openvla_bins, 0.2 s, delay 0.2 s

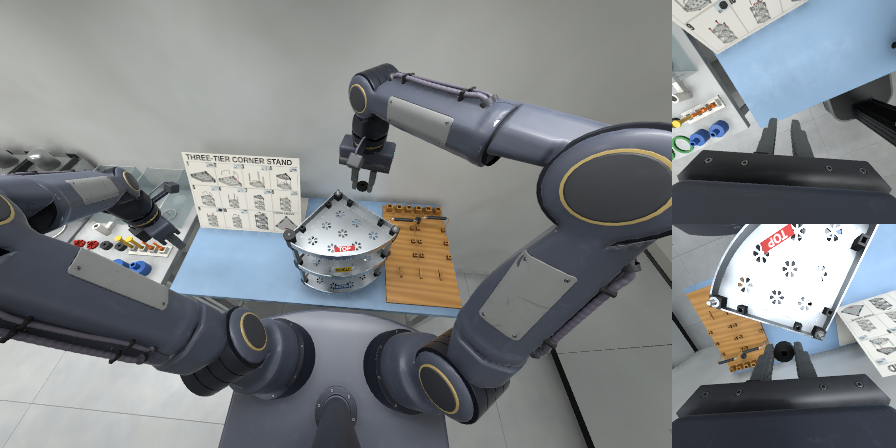R 66 -97 560, 1 55 83, -96 -24 16, 28. L -447 51 630, 0 55 84, 82 48 -31, 20. Base. Camera 785, 0 -55 -84

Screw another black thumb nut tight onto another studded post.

116 127 132 127 117 111 0 128 128 128 128 128 128 45 128 128 128
